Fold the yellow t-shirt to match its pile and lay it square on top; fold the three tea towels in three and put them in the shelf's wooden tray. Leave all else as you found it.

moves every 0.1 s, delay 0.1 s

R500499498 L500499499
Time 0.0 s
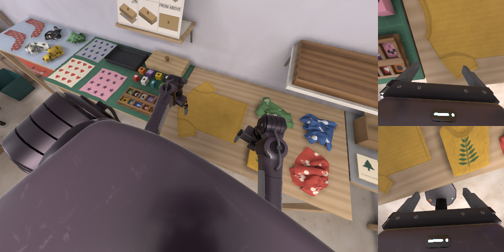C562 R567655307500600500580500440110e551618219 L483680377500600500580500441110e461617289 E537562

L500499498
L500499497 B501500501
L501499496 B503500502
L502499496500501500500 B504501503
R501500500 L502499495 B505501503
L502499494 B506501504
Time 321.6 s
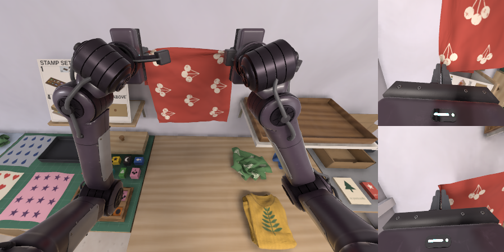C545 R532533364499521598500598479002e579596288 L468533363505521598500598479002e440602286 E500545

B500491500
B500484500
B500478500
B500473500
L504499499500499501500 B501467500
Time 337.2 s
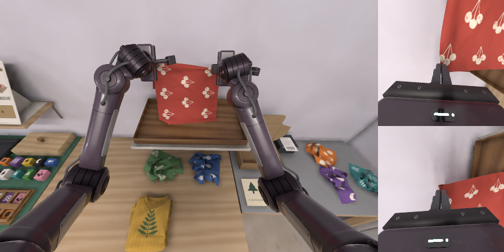C545 R531561398499540591500591460002e564600288 L466556397504541591501591459002e431594291 E500545

R500491488502500500500 L500488488502500500500
R500492489 L500490489
R501494491501500500500 L500492491501500500500
R501496494 L500494494
hold
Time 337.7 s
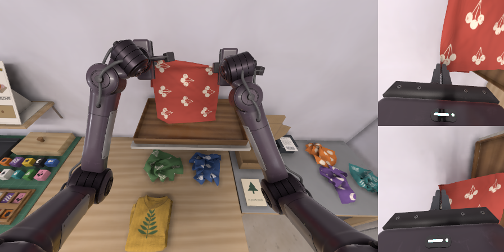C545 R530557392498538593500593462002e566600288 L466551392504538592501593462002e433595291 E500545

hold
hold
hold
hold
hold
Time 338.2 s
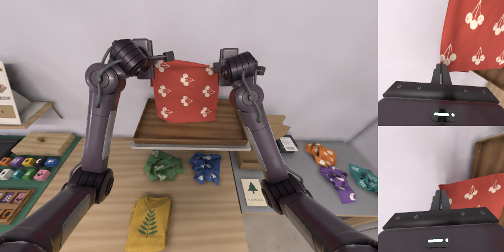C545 R531557392498538593500593462002e566600288 L466551391504538592501593462002e433595291 E500545

hold
hold
hold
hold
hold
hold
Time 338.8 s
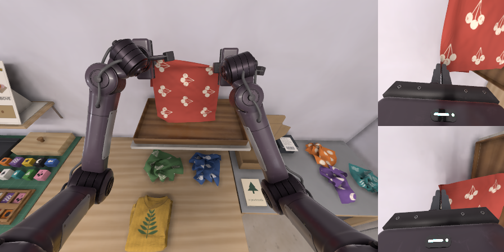C545 R531557392498538593500593462002e566600288 L466551391504538592501593462002e433595291 E500545

hold
hold
hold
R500493497501500500500 L500495496501500500500
R499487495502500500500 L499492494502500500500
R499483492 L499489493
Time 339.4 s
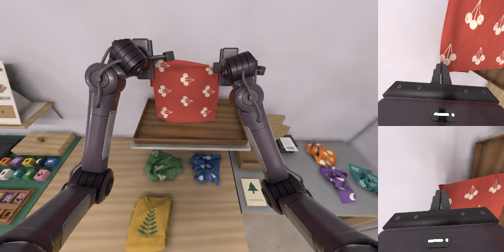C545 R531556392498537593500593463002e566600288 L466550391504537593501593463002e433595291 E500545

R499481491502500500500 L498488491502499500500
R499480489502500500500 L498487489
R499481488502500500500 L498488488502500501500
R499482487503500500500 L499489487503500501500
R499484486503501500500 L500490485503500500500
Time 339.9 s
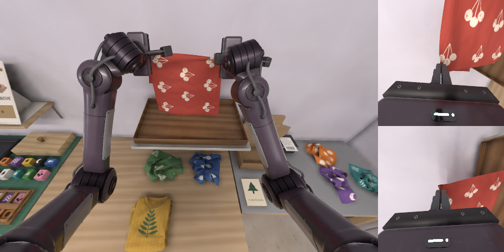C545 R530546387498534594500594466002e566597290 L466544387504534594500594466002e436596291 E500545

R499488484502501500500 L499492484502500500500
R500492482502500500500 L500494483502500500500
R500495481 L500495481
R501496480 L500496479
R501497479 L501497479
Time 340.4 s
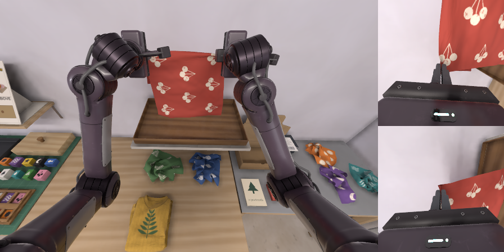C545 R529541379499530595500595470002e570596291 L465540378504531595500595469002e438598289 E500545

R501498478501500500500 L501497478501500500500
R500498478 L500498478
R500498478 L500498478
R500498478e503503497 L499498478
R500499480 L499498479
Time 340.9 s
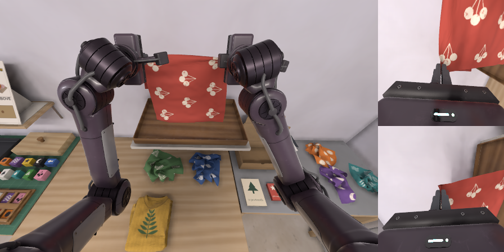C545 R530540368499530595500596470002e575597289 L466540367504530595500595470002e446603286 E500545

R500499482 L500499482
R500499485501500500500 L500499485501500500500
R500499491 L499499491
hold
hold
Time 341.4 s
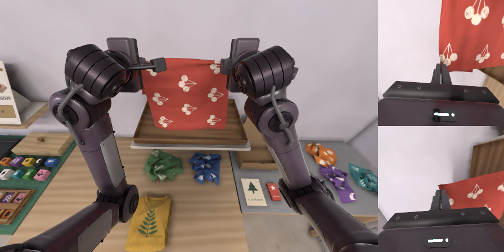C545 R530539360499529596500596471002e577598288 L466539359504529596500596471002e451605283 E500545

R499499499
L500499498
hold
hold
R499498497
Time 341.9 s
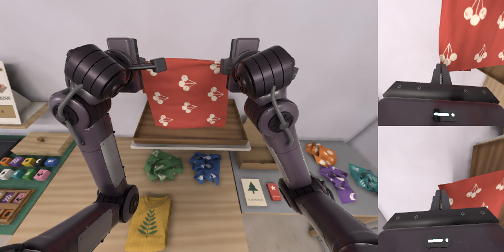C545 R530539360499529596500596471002e577597287 L466539359504529596500596471002e451605283 E500545

hold
hold
R500500499
hold
hold
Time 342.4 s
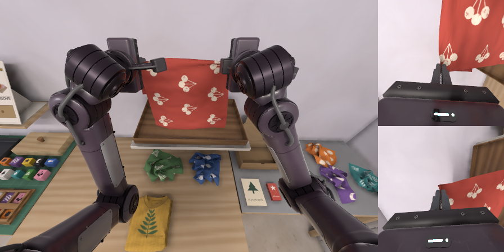C545 R530539360499529596500596471002e577597288 L466539359504529596500596471002e451605283 E500545

hold
hold
hold
hold
hold
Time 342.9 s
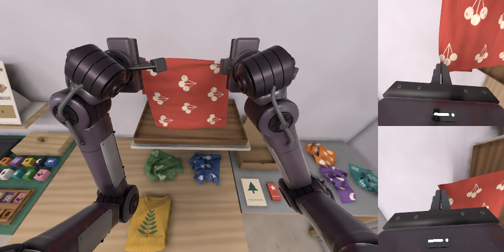C545 R530539360499529596500596471002e577597288 L466539359504529596500596471002e451605283 E500545

hold
hold
hold
hold
hold
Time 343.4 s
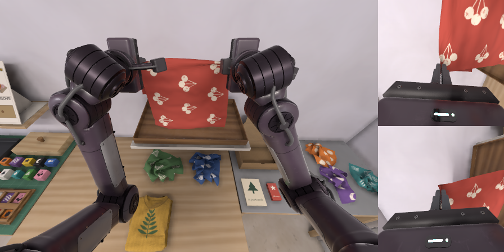C545 R530539360499529596500596471002e577597288 L466539359504529596500596471002e451605283 E500545

hold
hold
hold
hold
hold
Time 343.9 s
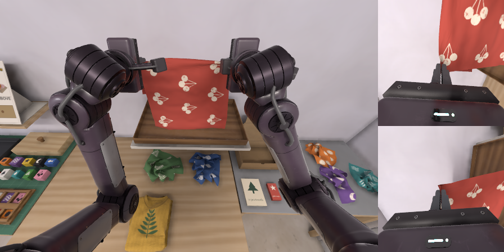C545 R530539360499529596500596471002e577597288 L466539359504529596500596471002e451605283 E500545

hold
hold
hold
hold
hold
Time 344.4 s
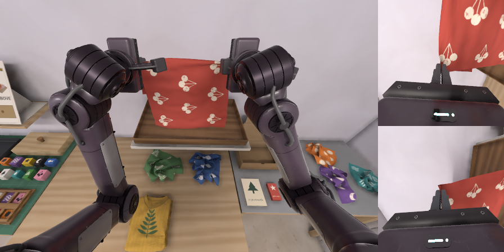C545 R530539360499529596500596471002e577597288 L466539359504529596500596471002e451605283 E500545

hold
hold
hold
hold
hold
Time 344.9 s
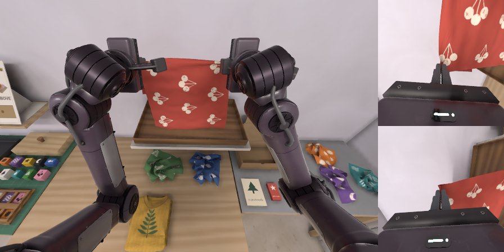C545 R530539360499529596500596471002e577597288 L466539359504529596500596471002e451605283 E500545

hold
hold
B494500500
B483500500
B475500500
B478500500
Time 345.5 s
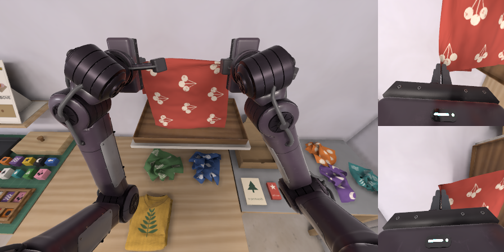C545 R530540359499530595500595470002e577597285 L466540359504530595500595470002e451605280 E500545

hold
hold
hold
hold
hold
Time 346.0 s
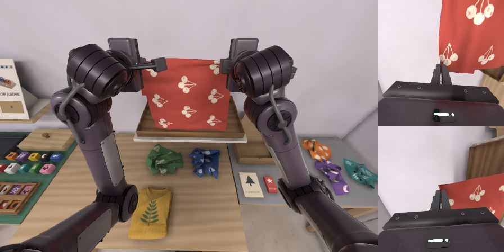C545 R530539361499529596500596471002e577598290 L466539360504529596500596471002e450605285 E500545

hold
hold
hold
hold
hold
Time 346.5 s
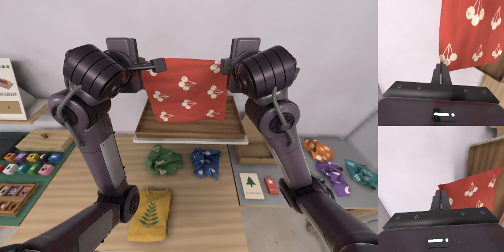C545 R530539359499529596500596471002e577597289 L466539359504529596500596471002e451605284 E500545

R499501502 L499501502
hold
R500498493 L500498493
R500498488 L500498488
R500499487500500500500 L499499487
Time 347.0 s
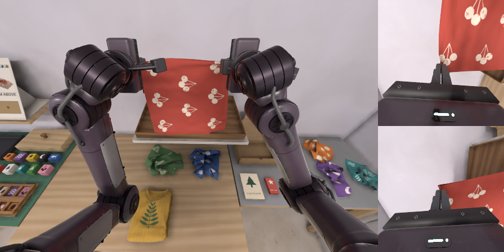C545 R530539359499529596500596471002e578597287 L466539358504529596500596471002e452605282 E500545

R500500488 L499500488
R500501490499500500500 L499501489499500500500
R499501490 L499501489
R499501489 L499501489
R500501488 L499501489
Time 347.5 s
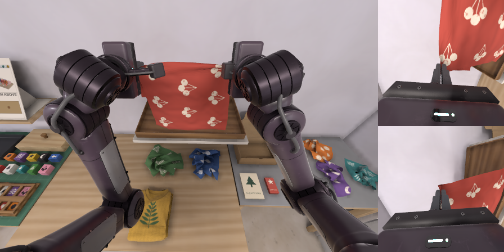C545 R530540354498530595500595470002e579597287 L466540353504530595500595470002e456607280 E500545

R500502489499500500500 L500502489499500500500
R500503491 L500503490
R500504492499500500500 L499504492499499500500
R499505494 L499505494
R499509495498500500500 L499509495499500500500
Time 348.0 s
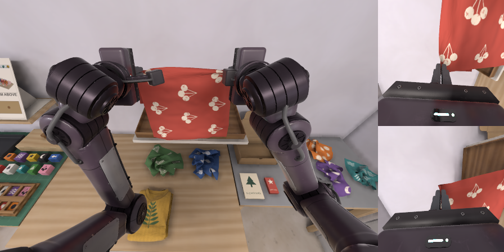C545 R530541349498531595500595469002e580598286 L466541348504531595501595469002e457608278 E500545

R500512495 L499512495498500500500
R500514495498500499500 L499514495498500500500
R499514495498500499500 L500514495498500500500
R499512497498500500500 L499512497498500500500
R500509499 L499509499498500500500
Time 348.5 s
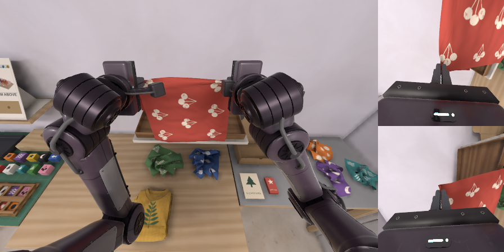C545 R530548347499535594501594465002e584600282 L466548346504535594501594465002e456612272 E500545

R500506502499500500500 L499507502
R499504506 L499505506
R499504510 L499504510
R499503513 L499502513500500500500
R499502516 L499502516
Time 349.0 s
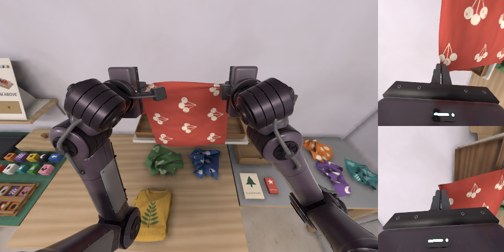C545 R530552350499537593501593463002e584602280 L466552349504536593501593464002e453614271 E500545

R500502519500500500500 L499502519
R500502520 L499502520500500500500
R499502521 L499502521
R499502521500500500500 L499502521500500500500
R500503521 L499502521
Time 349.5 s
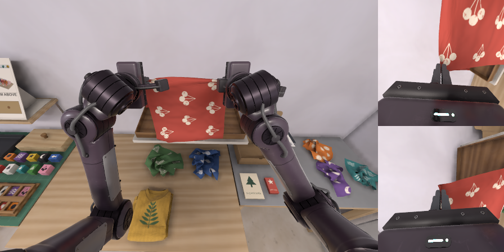C545 R529554361499537593501593463002e580603281 L465554360504537593501593463002e446611275 E500545

R500503519499500500500 L499503519499500500500
R500503518 L500504517
R500504517 L500504517
R500504516500500500500 L499504517500500500500
R500504516499500500500 L499504516499500500500
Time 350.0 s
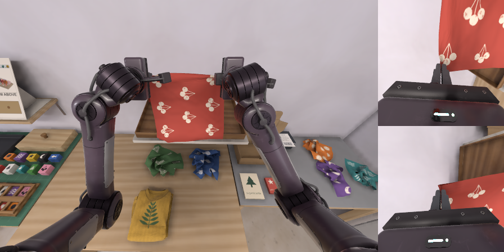C545 R529556373498538592501592462002e574603283 L465556372504538592501592462002e438608280 E500545

R500505517 L500504516499500500500
R499506517499500500500 L500505517499500500500
R500506517 L500506517
R500506516499500500500 L499506516499500500500
R500506516 L499505516
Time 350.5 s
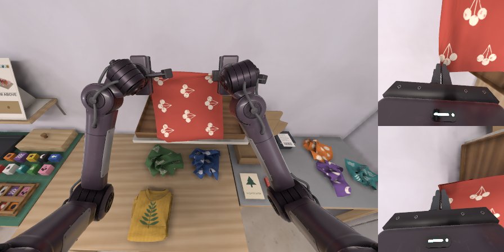C545 R529560383499540592501592460002e570603284 L465560382504540591501591460002e432604283 E500545

R500505515499500500500 L500506516499500500500
R500506515 L500507515
R500507515499500500500 L500507514499500500500
R500507515 L500506514
R501507514499500500500 L500507514499500500500
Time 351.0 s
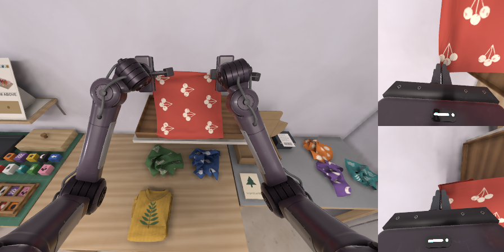C545 R529564393499543590501590457002e565602286 L465564392504542591501591458002e428599286 E500545

R501508514498500500500 L500508514498500500500
R500508513498500500500 L500508514498500500500
R500509513498500500500 L501509513498500500500
R501510512498500500500e496494505 L501510512498500500500
R501510512498500500500e497494506 L500509512498500500500
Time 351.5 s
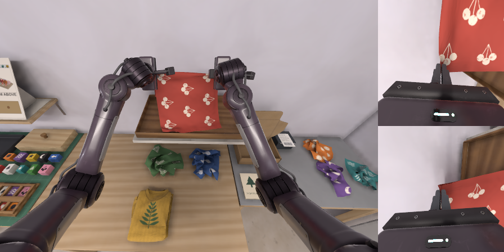C545 R529569401499546589501589454002e562600288 L465569400504545589501589454002e427596289 E500545

R501509512 L500509511498500500500
R500509511499500500500 L501509511498500500500
R500509511498500500500 L500509511498500500500
R500509511498500500500 L500509510
R500508510498500500500 L500508510499500500500
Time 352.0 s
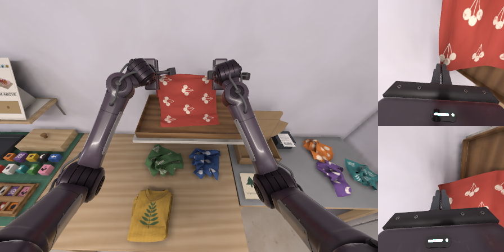C545 R529575409499549587501587451002e560598291 L465575408504549587501587451002e428593291 E500545

R501508509 L500508510498500500500
R501507509499500500500 L500507509
R501507509 L500507508
R500507508499500500500 L500507508499500500500
R500507507 L500507508
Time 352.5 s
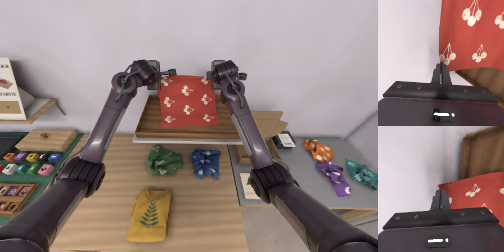C545 R529579415499551586501586449002e558595293 L465580414504551586501586449002e428590293 E500545

R501506507 L500506507
R501506507499500500500 L500505507
R501505506 L500505506499500500500
R501505506 L501505506
R501505505 L501505505
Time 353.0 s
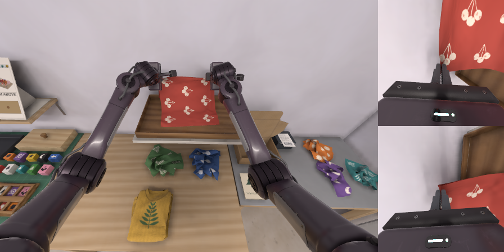C545 R529584420499553585501585447002e556593294 L464584419504552585501585448002e429587295 E500545

R500504505499500500500 L500504504499500500500
R500502503 L500502502
L500500500
hold
hold
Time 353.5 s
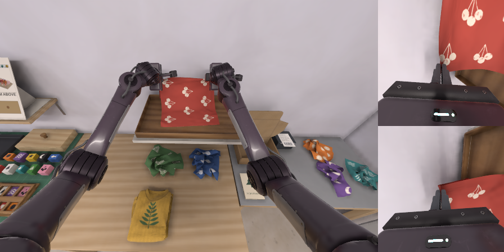C545 R529586423499553585501585447002e555591295 L465586422504553584501585447002e430586296 E500545

hold
hold
hold
R502500499
hold
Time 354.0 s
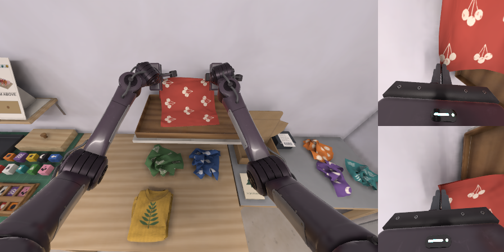C545 R529586423499553585501585447002e555591295 L464586422504553585501585447002e430586296 E500545

R502499498
hold
hold
hold
hold
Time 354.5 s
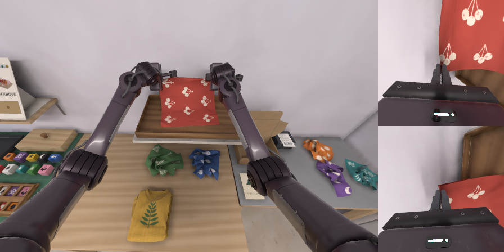C545 R529586423499553585501585447002e555591295 L465586422504553585501585447002e430586296 E500545

hold
R501501498 L501501497499500501500
R501503497499500500500 L501504496
R501505497498500500500 L501505495498500500500
R501506496497500500500 L500506494
R501506495 L500506493498500500500
R501507495498500500500 L500507493497500500500
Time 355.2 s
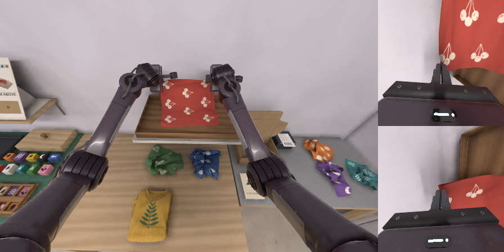C545 R529588422499556583501583444002e555591295 L465588421504555583501583445002e430587296 E500545

R502507494497501500500 L501506492497500500500
R502507493497500500500 L502508491497500500500
R502508491497500500500 L501509489497499500500
R502509489497500500500 L501509487497499500500
R502510487497500500500 L501509484497500500500
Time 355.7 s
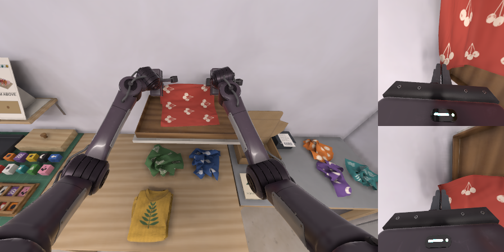C545 R530593420499560580501580440002e555593294 L465593417504560580501580440002e431589294 E500545

R502510484497500500500 L501510482497500500500
R502510482497500499500 L501510481497499500500
R502510481497500499500 L501510480497500499500
R502510480497500500500e505509492 L501510480497500499500
R502510480497499500500 L502510480497500500500
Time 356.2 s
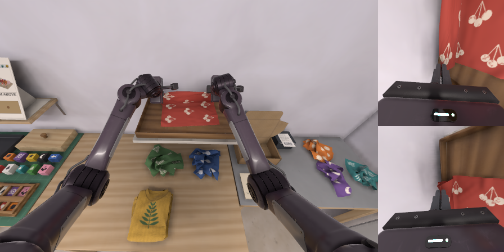C545 R530599412499564577502577436002e556599289 L466599408504564577502577436002e430596289 E500545

R502510482497499499500 L502510481497499500500
R502510484497500499500 L502511482497499500500
R502510484497500500500 L501510484497499500500
R501510485497500500500 L500509485497500499500
R501509486497500499500 L501509485497500499500
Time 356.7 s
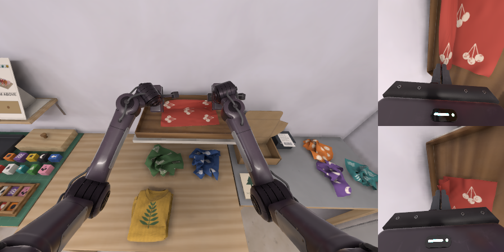C545 R531605403499568573503573432002e558605284 L467605399504568573503573432002e431602284 E500545

R501509486497499499500 L501509485497499500500
R501509486 L501508486497499500500
R501509487498500500500 L501509486497500500500
R502508488497500499500 L501508487497500500500
R501507488497499499500 L500507488498499499500
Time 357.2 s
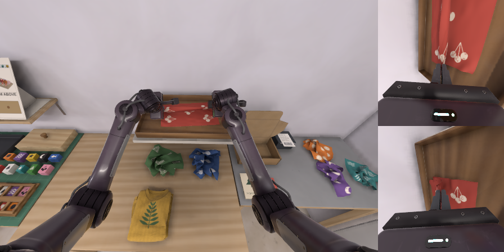C545 R531610396499571570505570429002e559609279 L467610391504572569504569428002e433607280 E500545

R501507489 L500507489498499499500
R500506490498500500500 L501507490498499500500
R501505491498500500500 L501505491498500500500
R501505492498500500500 L500505491498500500500
R501505492 L500504492498499500500
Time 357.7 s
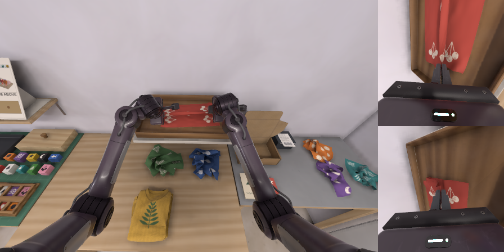C545 R532614391499574567506567426002e560611276 L467614386504574567506566426002e434610276 E500545

R500503493499500499500 L500504494
R500502496 L500502496
R500500498499500500500
hold
hold
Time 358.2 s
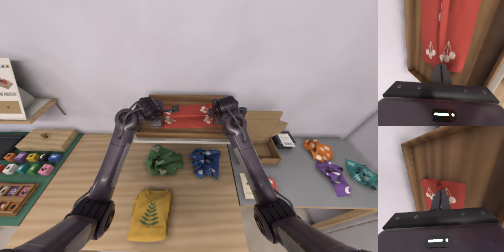C545 R532616389499576565506565424002e560612274 L467616384504575565506565424002e434611275 E500545

hold
hold
hold
R501500497 L500500496
R501500495 L501500495
R501500493 L500500494
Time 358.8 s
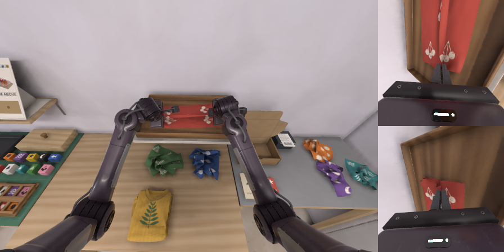C545 R532617388499576565506565424002e560612274 L467617383504576565506565424002e434611274 E500545

R501501491501500500500 L500500493
R501501491 L501501492500501500500
R501501491 L501502491
R501502491 L500502491
R501502491500500501500 L500501492501500501500
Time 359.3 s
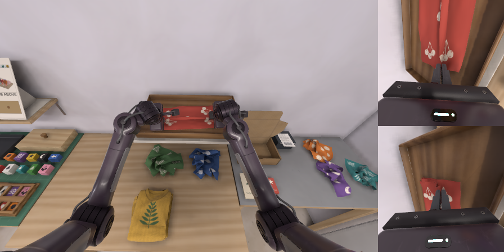C545 R532618384499575566506566425002e561614271 L468617380505575566506565424002e434613272 E500545

R500501491 L500501492
R500501491500501500500 L500501492
R501501491501501500500 L500501492
R501502492 L501501493
R501501493 L501501494
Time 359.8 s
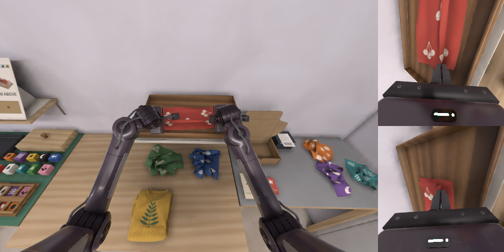C545 R532619380499575566505566425002e563616267 L468618377504575566505566425002e433614269 E500545

R501500494 L500501495
L500500496501501500500
hold
L500499499500500500500
hold
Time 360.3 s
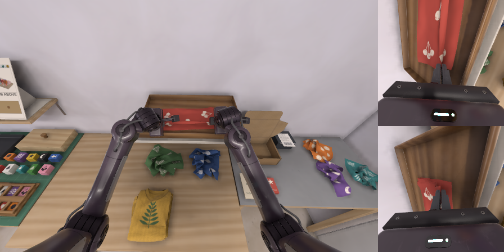C545 R532619379499575567505567425002e564617266 L468619375505574567504567426002e432615267 E500545

L500499498
R501499496 L500499495
R500499493 L500499493
R500499493 L500499493
R501499495500500500510 L500499495500500500510
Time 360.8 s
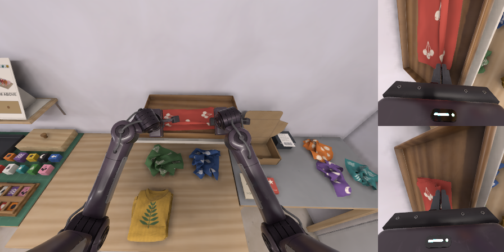C545 R532619377499575567505567426002e564617265 L468619374505574567505566425002e432616266 E500545

R501499497500500500505 L500499497500500500505
R500499498500500500508 L500499498500500500508
hold
L500499498
hold
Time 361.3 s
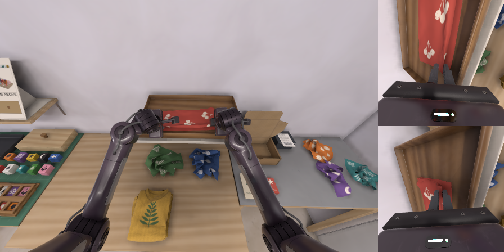C545 R533619376499575567505567426010e564618264 L468619373505574567505566425012e432616265 E500545

R500498498500500500510 L500499498500500500505
L500499498
R500498498500500500503 L500498498500500500504
R500498497 L500497497
R500497496500500500503 L500497496
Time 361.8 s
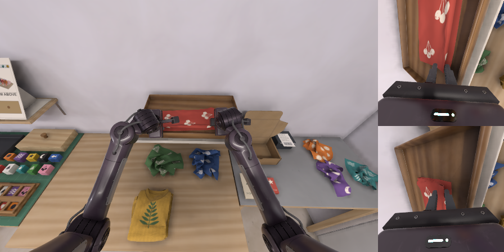C545 R533619376499575566505566425018e564618264 L468618372505575567505566425019e433616265 E500545

R500496495 L500496495
R500494494500500500503 L501494494500500500505
R500493493 L501493493
R501493492 L500492492
R501492492501500500500 L500491492501500501500
